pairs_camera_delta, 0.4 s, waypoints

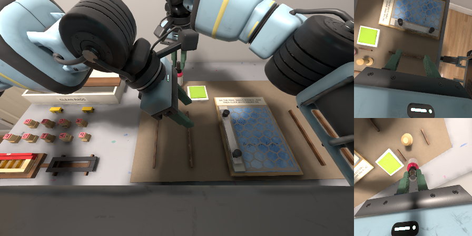R 6 -196 460, 0 54 84, -94 -30 19, 19. L 25 -16 308, 57 44 69, 1 84 -54, 58. Base. Head 0 57. Camera 399, 0 -54 -84

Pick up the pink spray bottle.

R: position x=+50 y=-21 z=-70 rotation rx=+0.2 ry=-9.9 rz=+1.6 grip=-19 | L: position x=+90 y=+11 z=+17 rotation rx=+0.3 ry=+13.4 rz=-8.7 | base forward=+0 left=+0 turn_left=+0.0
